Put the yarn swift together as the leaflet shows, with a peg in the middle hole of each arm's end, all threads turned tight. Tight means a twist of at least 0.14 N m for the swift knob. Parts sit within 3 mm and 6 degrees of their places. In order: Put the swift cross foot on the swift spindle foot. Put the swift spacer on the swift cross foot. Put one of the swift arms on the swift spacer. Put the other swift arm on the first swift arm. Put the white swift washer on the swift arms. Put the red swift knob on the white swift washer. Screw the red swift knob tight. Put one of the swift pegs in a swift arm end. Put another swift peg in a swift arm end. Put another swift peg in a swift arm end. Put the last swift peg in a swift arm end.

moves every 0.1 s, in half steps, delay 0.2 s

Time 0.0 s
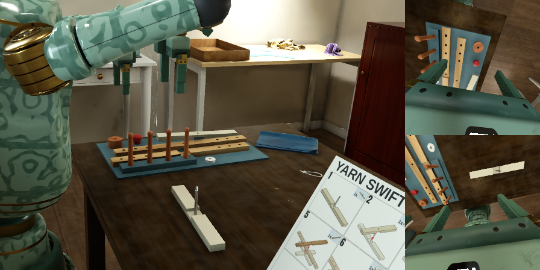C520 R484569531500600500539500408110e502511462 L439592605499600499461500592110e378552641

hold
B499497494
B496489479
R500498496 L500498496 B493481462
B492478454
B492480458
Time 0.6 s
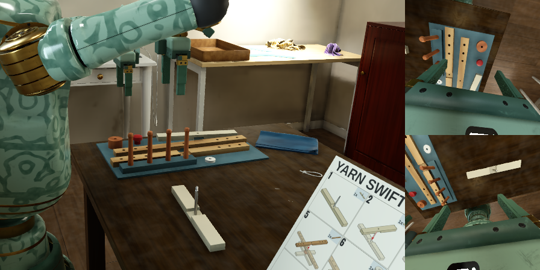C520 R486569521500600500534500406110e500511451 L445592598499600499467501594110e387552636

R499500504 B495486472
hold
hold
hold
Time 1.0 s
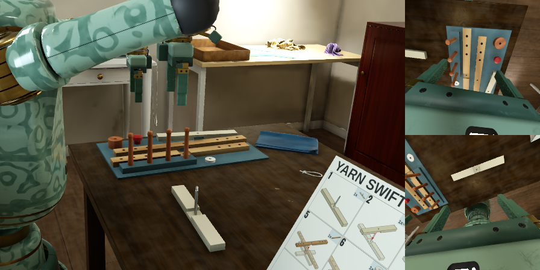C520 R488568506500600501526500403110e495511435 L454592585499600500475500597110e399552629

hold
hold
hold
hold
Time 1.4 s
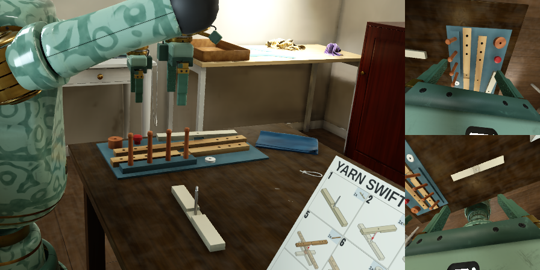C520 R488569506500600500526500403110e495511435 L454592586499600500475500597110e399552629

R506498477500506500500 L508510515500500500460
R514498450500512500500 L518522532500500500460
R522500421500520500500 L531538552500498500460
R528500400500524500500 L540548571501498498478
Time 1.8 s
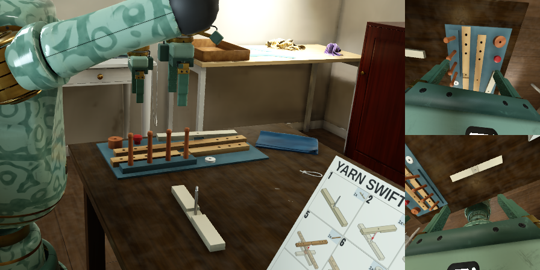C520 R490568501500600500522500402110e495511430 L456595589499600499475500597072e398553629

R531498388500528500500 L546556581501498498500
R532498384498530499500 L549558584502498499500
R534498385498530501500 L549558584502496499500
R534498383498528501500 L549560586
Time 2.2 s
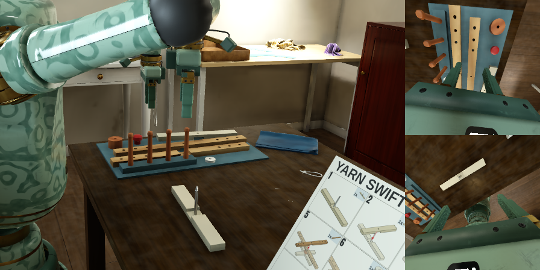C520 R496569479501600501502501400110e491513407 L465606605499600499473501596050e398558628

R533498382498528499500 L549560584502498499500
R533498380498530499500 L549560584502498499500
R533498380498530499500 L545562577502498499500
R533500382498530501500 L541560569
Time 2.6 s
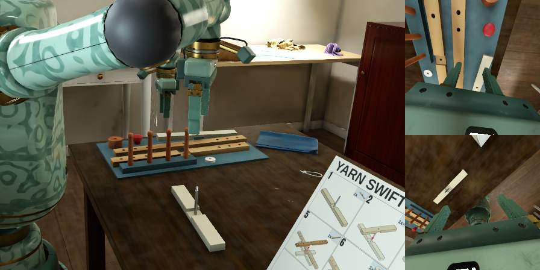C520 R503568454500600501481501402110e479518386 L476619624499600499471501596050e404566625

R531500386496528501500 L531546552503498497500
R529498394496526499500 L520530533
R523496417498522499500 L510514515
R515498444498514499500
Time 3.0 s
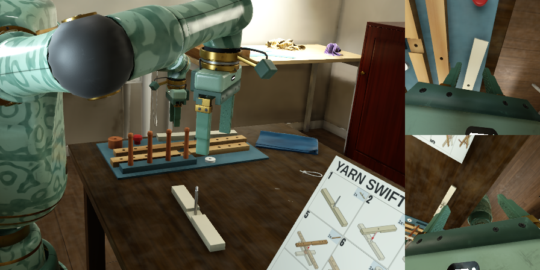C520 R510569431500600501461501408110e468524373 L482630635499600499470500595050e412572621

R508500471
R503500490498502499500 L500500500500500500500
hold
hold
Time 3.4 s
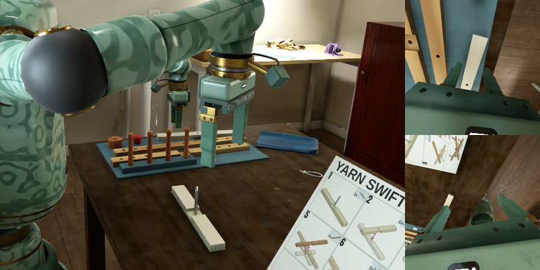C520 R512569423500600500455500411110e464526371 L483630635500600500470500595050e412572621

hold
hold
R498498499
L500496500
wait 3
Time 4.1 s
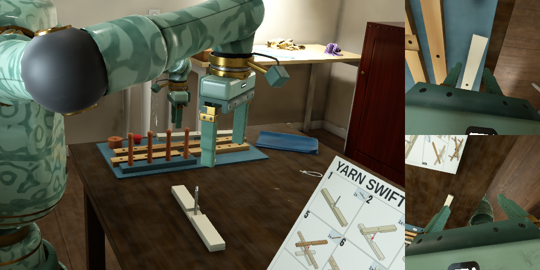C520 R512568423500600500455500411110e464526371 L483630635500600500470500595050e413572621

L498514501
L497530503500502500500
L498544501500504500500
L498552501
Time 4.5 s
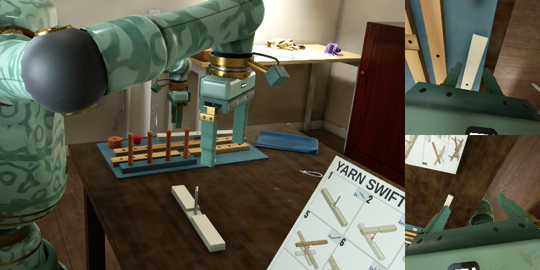C520 R512568423500600500455500411110e464526371 L483632636500600500470500596050e413573620

L498546501
L499530502
R498498499 L500514500
hold
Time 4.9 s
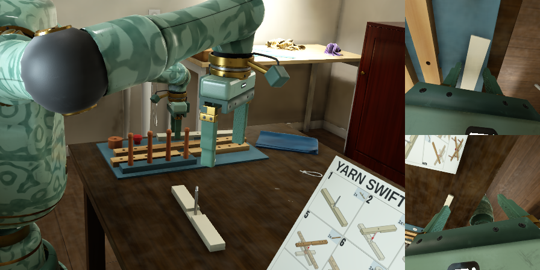C520 R512569423500600500455500411110e464526371 L483642636500600500472500596050e414577618

L498500499
hold
hold
hold
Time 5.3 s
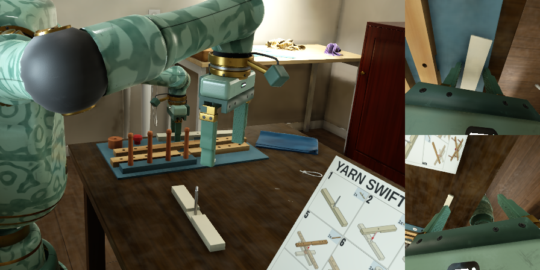C520 R511568423500600500455500411110e464526371 L483643636500600500472500596050e414577618

L500498500500500500477
hold
hold
hold
hold
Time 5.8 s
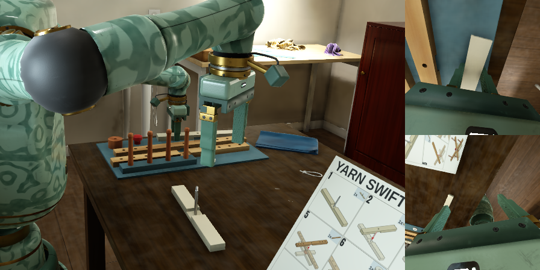C520 R511568423500600500455500411110e464526371 L483643636500600500472500596035e414577618

hold
L500476494
L498448483
L500422461
L501410436
L502414411
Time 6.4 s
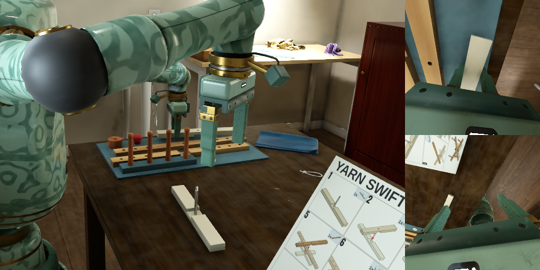C520 R512568423500600500455500411110e464526371 L483636634500600500472500596035e412574620

L500424396498500499500
L500436388498498499500
L500442382
L501448376e538492492
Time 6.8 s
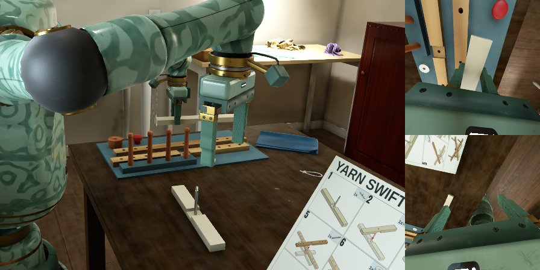C520 R512568423500600500455500411110e464526371 L483621618500600501472499596035e411569623

L502454374498498499500e547494486
L502460374e557492481
L502466374e565488474
L500472371498498499500e571490468
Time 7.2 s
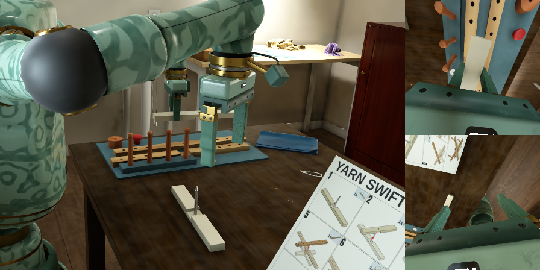C520 R512568423500600500455500411110e464526371 L483609589500600501470500595035e421566620

L501478369e578490459
L501488369500498500500e580494450
L501494369e582496437
L501500369498498499500e575500430
